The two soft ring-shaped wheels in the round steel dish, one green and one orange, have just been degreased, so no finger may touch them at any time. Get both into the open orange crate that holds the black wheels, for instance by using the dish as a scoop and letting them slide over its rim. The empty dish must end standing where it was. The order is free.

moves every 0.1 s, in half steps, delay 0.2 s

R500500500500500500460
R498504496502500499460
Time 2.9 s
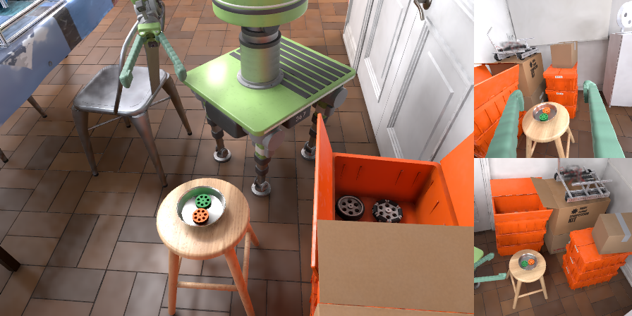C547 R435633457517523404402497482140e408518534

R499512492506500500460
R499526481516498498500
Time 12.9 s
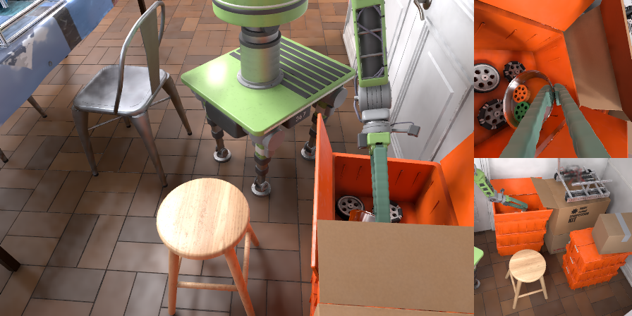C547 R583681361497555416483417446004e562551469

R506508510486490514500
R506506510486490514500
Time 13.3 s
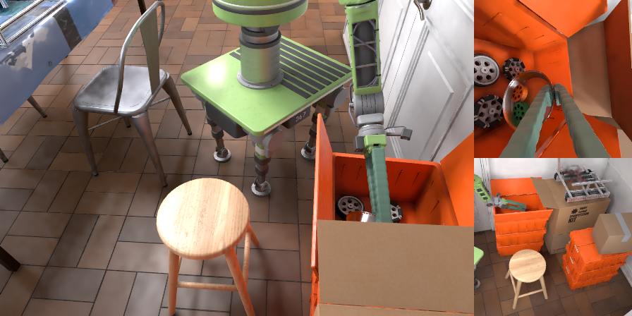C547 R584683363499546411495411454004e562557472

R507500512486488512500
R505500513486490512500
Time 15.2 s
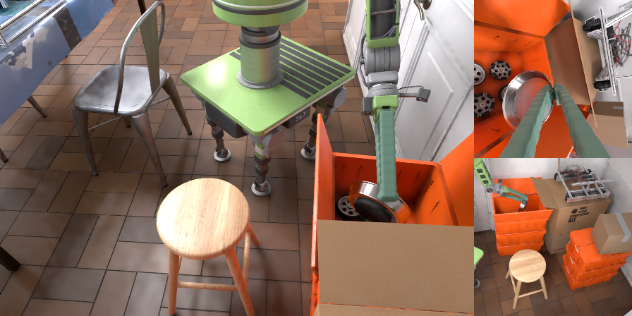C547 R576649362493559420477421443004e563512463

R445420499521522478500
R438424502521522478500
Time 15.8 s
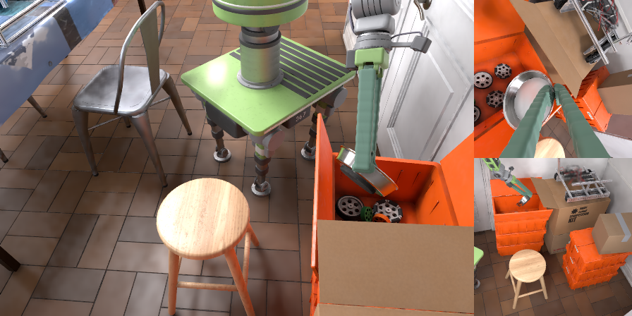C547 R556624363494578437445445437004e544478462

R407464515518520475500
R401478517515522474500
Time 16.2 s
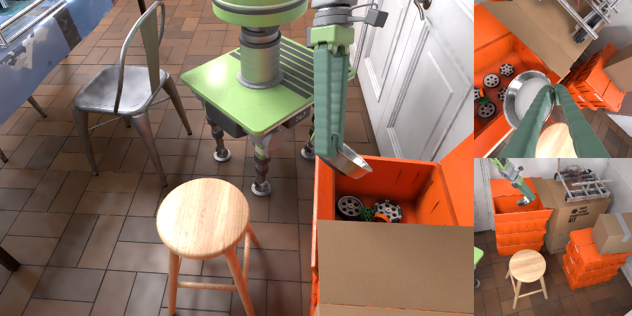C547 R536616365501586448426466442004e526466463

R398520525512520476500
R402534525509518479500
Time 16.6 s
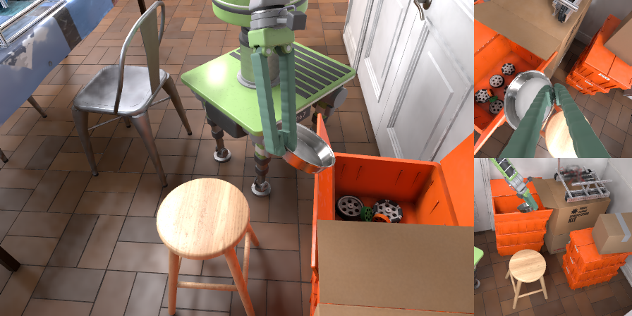C547 R516619369510589455415483450004e512466462

R415556525506516484500
R419562525506516484500
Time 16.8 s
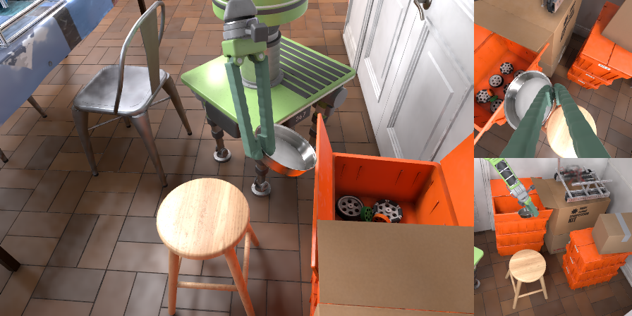C547 R504626373514589457411492456004e499471460

R422566526505516485500
R426568524503514486500
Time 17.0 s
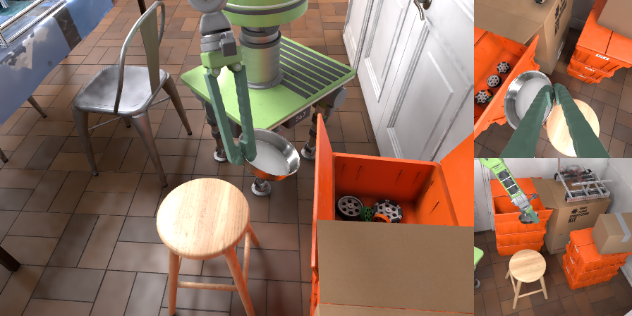C547 R495633375517589458408499461004e491477459

R428572525501514487500
R430574525501514487500
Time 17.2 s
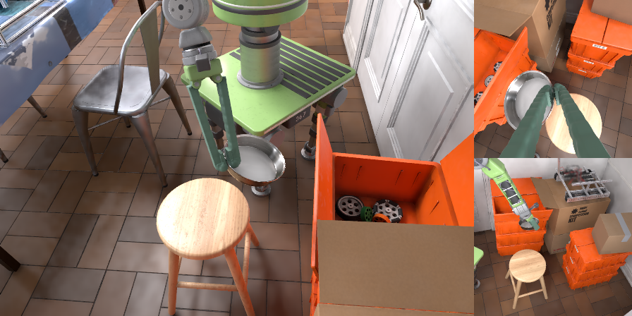C547 R486641378519589458406505466004e483483458

R435576525500514489500
R437578526500514489500
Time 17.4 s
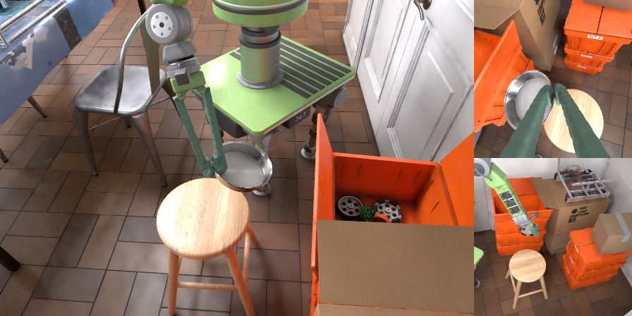C547 R478649381522588457405510471004e476491458

R439580525500514489500
R441584525498512490500
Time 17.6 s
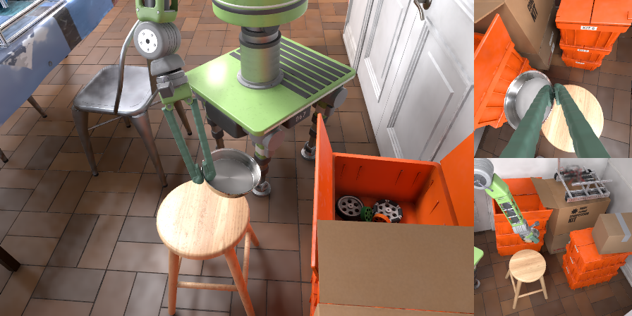C547 R471658383523587456404514476004e469500459

R445584525499512492500
R448586526499514492500
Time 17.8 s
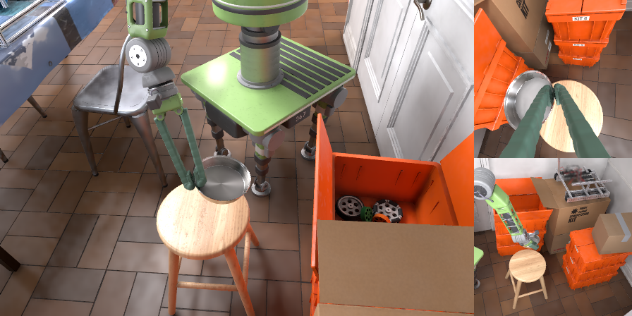C547 R465668386525586454403518481004e463510461

R450588525497514493500
R452590526495512493500
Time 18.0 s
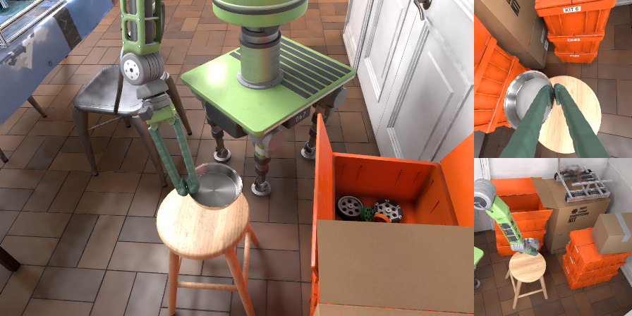C547 R459678389525585453403521486004e459520463

R456588525498512494500
R467582520498510496500
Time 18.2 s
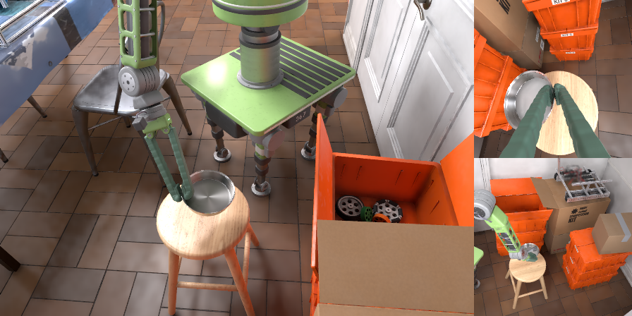C547 R454688392525583450403523489004e455531467

R476574516497508497500
R486558512
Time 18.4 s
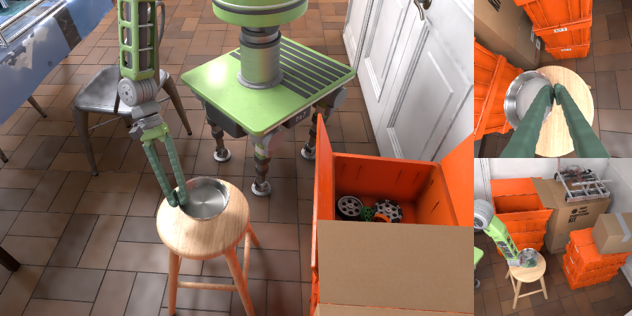C547 R450697394525582449403525493004e453542471

R492540508
R497526503500502500500
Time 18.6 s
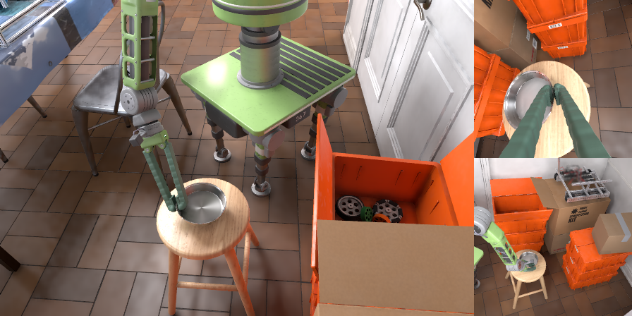C547 R448704396525581448404526494004e453551474

R498518501
R501512502
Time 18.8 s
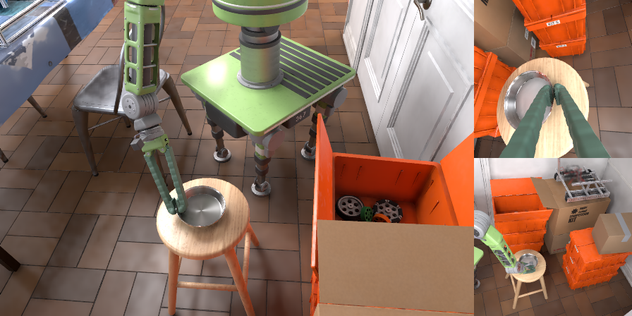C547 R448707396525581447404526495004e454554475

hold
hold
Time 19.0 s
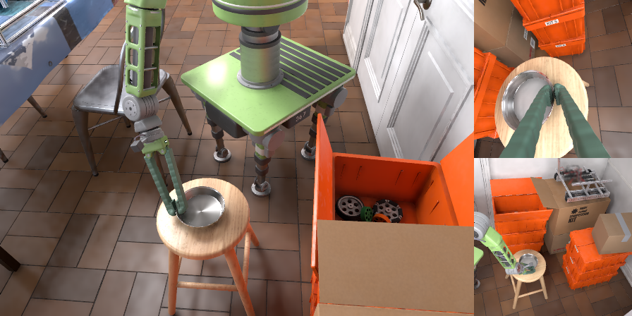C547 R447709396525581447404526495004e454556476

hold
R502502499500498500524
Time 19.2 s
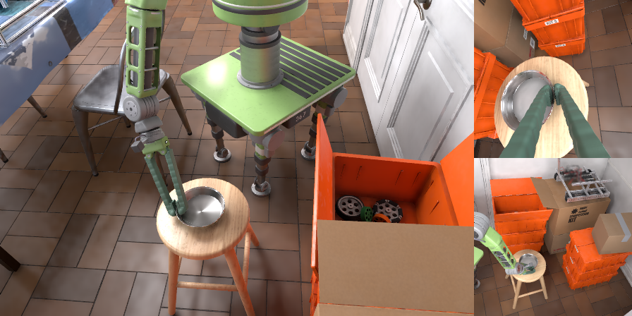C547 R447709396524581447404526495004e454556476

hold
hold
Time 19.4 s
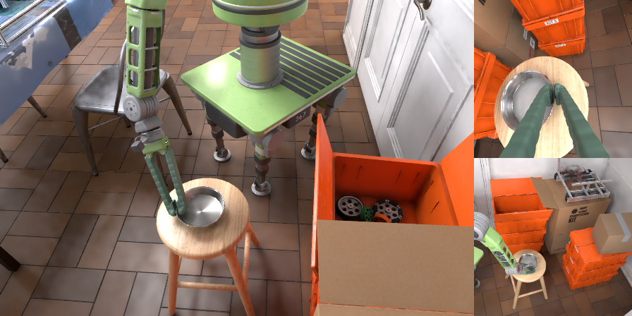C547 R448709396525581447404526495004e454556476

hold
hold
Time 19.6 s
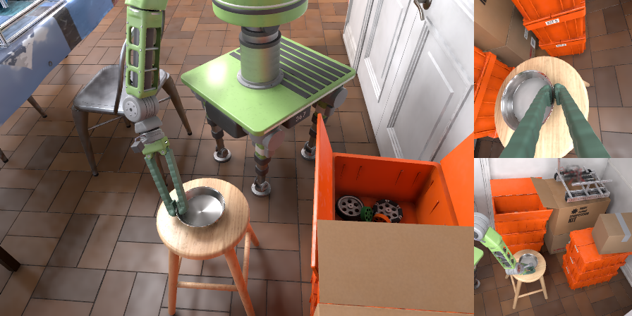C547 R448709396525581447404526495012e454557476

hold
hold
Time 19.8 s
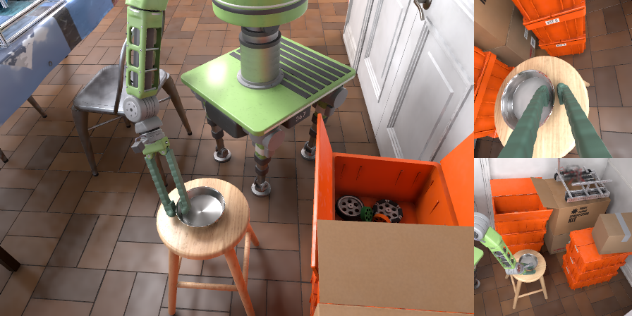C547 R448709396525581447404526495025e454557476

hold
R498498501
R496492506
R494482511500500500540
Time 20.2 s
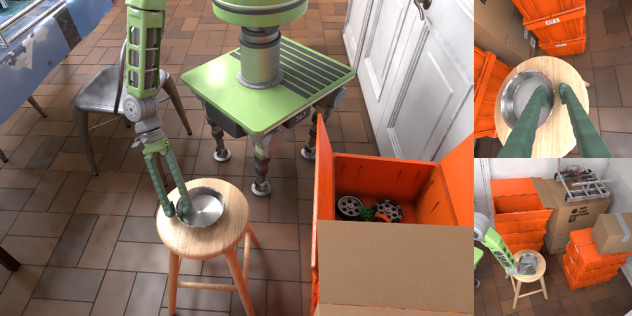C547 R448709396525581447404526495030e454556476

R489464520502500499540
R484446528502500499540
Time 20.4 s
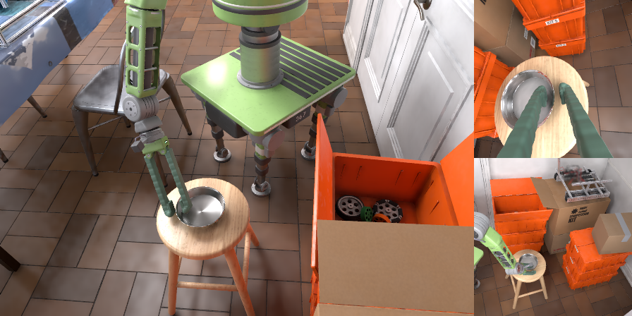C547 R447708397525581447404526495030e453554476

R482430534502500499540
R482422536502500499540
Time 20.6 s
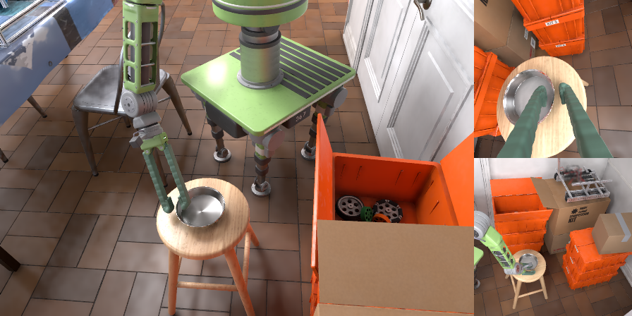C547 R446703399524581447404526495033e449546475

R485418532503502497540
R492422527503502497537
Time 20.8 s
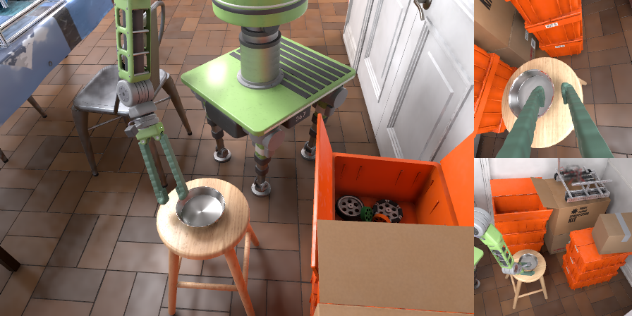C547 R443695403524582447403526496049e445535474

R495434519503500497500
R498448516503500497500
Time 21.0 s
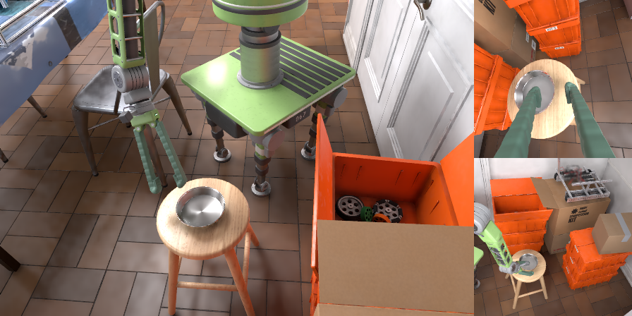C547 R442686407524582447404526497067e443525475

R498464510
R500478506
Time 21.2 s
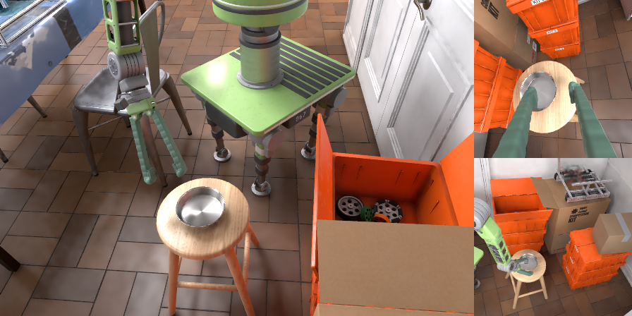C547 R441679409524582448404527498085e442519475

hold
R500498500
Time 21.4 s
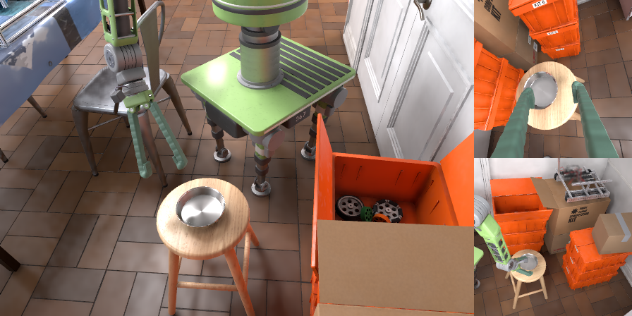C547 R441676410524582448404527498090e442516475

hold
hold
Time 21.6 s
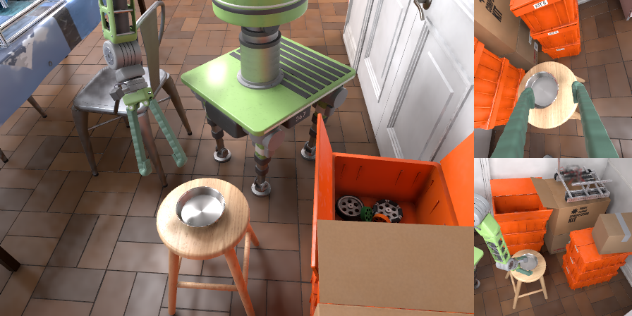C547 R441675410525582448404528498090e441516476

hold
hold
